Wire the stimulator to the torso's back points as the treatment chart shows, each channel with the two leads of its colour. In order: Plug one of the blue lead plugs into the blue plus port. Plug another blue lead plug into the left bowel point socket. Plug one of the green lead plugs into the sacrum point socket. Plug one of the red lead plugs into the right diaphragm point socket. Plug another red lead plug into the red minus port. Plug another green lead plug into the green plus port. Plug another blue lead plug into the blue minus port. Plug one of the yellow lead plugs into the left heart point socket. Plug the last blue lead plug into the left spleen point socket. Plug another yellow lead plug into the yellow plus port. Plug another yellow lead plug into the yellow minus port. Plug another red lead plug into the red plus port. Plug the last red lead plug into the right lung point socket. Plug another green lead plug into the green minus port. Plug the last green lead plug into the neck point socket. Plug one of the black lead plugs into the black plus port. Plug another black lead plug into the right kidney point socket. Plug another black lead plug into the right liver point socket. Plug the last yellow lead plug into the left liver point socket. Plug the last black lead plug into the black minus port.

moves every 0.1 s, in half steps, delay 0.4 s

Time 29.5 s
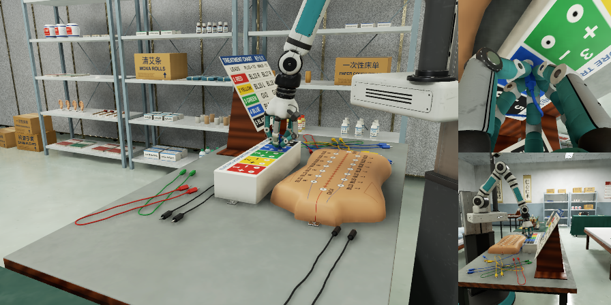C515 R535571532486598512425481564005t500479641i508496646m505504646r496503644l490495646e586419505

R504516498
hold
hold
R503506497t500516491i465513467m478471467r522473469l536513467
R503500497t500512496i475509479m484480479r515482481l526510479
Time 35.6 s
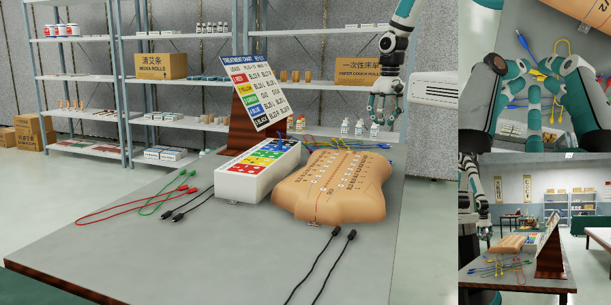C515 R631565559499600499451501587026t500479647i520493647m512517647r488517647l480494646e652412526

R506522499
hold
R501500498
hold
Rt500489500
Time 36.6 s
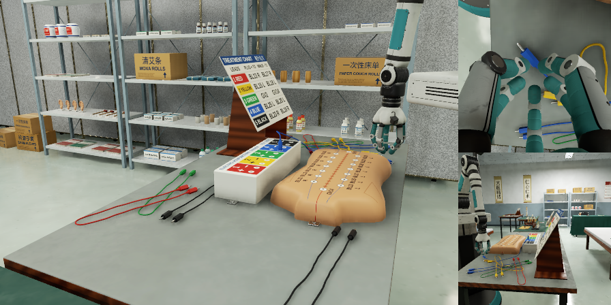C515 R634585560500600499464501593032t500469647i520493647m512517647r488517647l480494646e645423540

hold
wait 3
R501516498500498500500
R500532500498496499500
R500532500498496499500
R501524498
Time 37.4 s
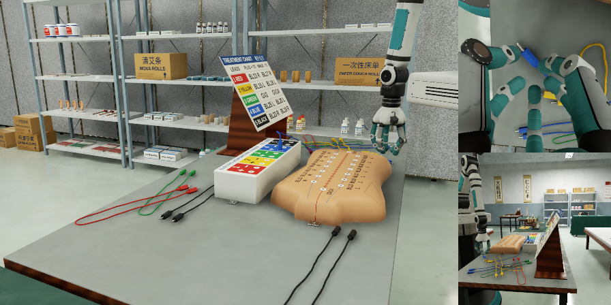C515 R634585560500600499464501593039t500459647i520493647m512517647r488517647l480494646e645423540

R503518497
R501512498
hold
R503500500t500501499
hold
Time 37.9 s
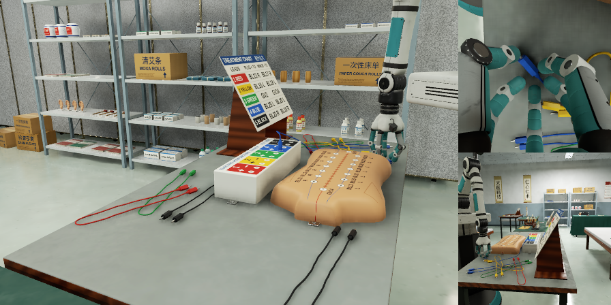C515 R633592560501600498462502592039t500459647i520493647m512517647r488517647l480494646e642429546

Rt500502499
Rt500501500
Rt500499501m497496500r502498500
Rm496495500r504495500
Rt500498501
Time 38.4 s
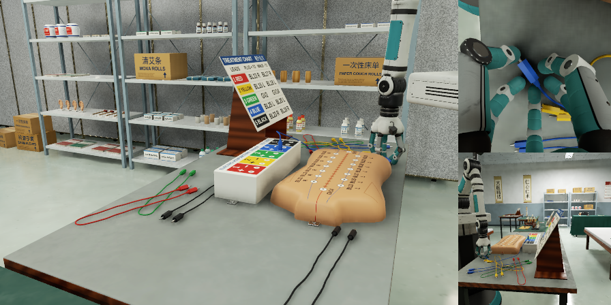C515 R633593560501600499462502592038t500460646i520493647m512517647r488517647l480494646e642430546

Rt500499500
hold
Rt500501499
hold
hold
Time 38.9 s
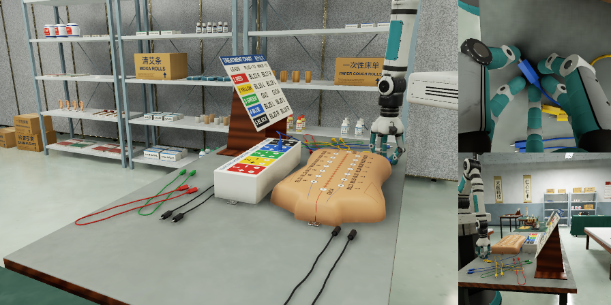C515 R633593560501600499462502592032t500459647i520493647m509512647r491513647l480494646e642430546

Rt500499501
Rt500499501
hold
hold
R501484498t500501499
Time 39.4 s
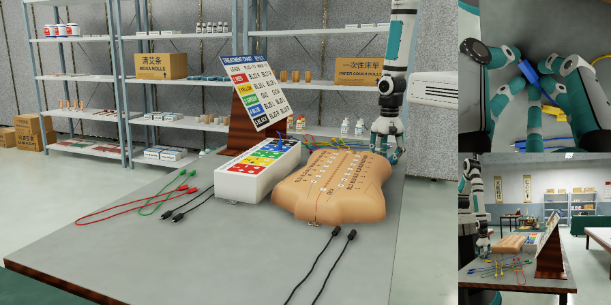C515 R633593560501600499462502592030t500460646i520493647m508512647r492512647l480494646e642430546

R501470498t500502499
R503476500t500501500
Rt500499500
hold
Rt500499500
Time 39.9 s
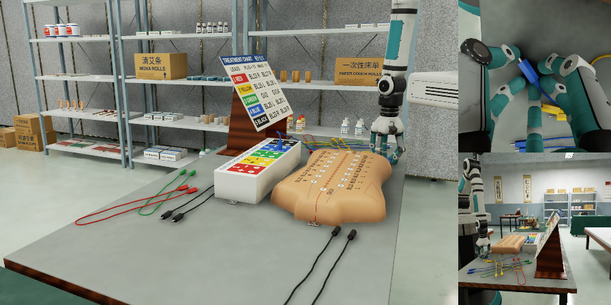C515 R633591560501600499462501592030t500459646i520493647m508512647r492512647l480494646e643427544

hold
Rm501501500r499501500
hold
R501498498
hold
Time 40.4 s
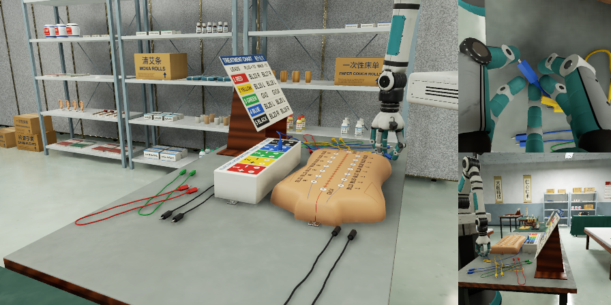C515 R633589560501600499462502592031t500459646i520493647m508512647r492512647l480494646e643427544

hold
hold
hold
hold
hold
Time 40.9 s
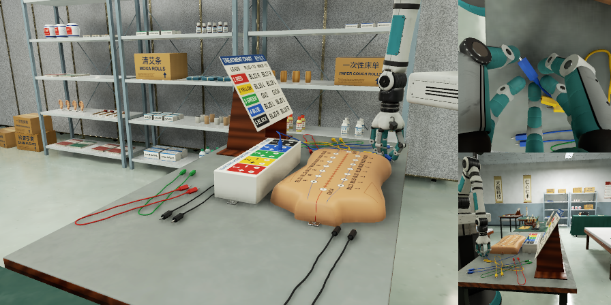C515 R633589560501600499462502592032t500459646i520493647m509513647r491513647l480494646e643427544

hold
Rt500502500i497501500m499498500r502498500l502500500
Rt500505500i494502500m497496500r504495500l505501500
R503496500
Rt500505500i494502499m496495499r504494499l505502500
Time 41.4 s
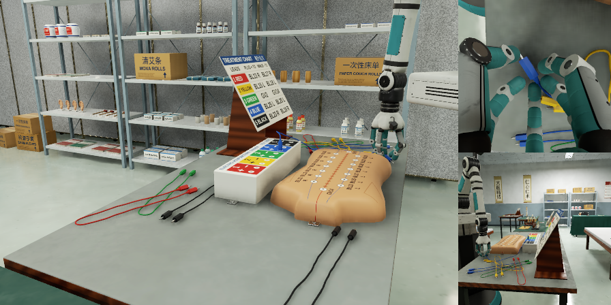C515 R633589560501600499462502592032t500459646i520493647m509513647r491513647l480494646e643427544

Rt500505500i494502499m498499499r502498498l505502500
Rt500505500i494502499l505502500
Rt500505500l505502500
Rt500505500i499501499r502499499l506502499
Rt500505500l501500499
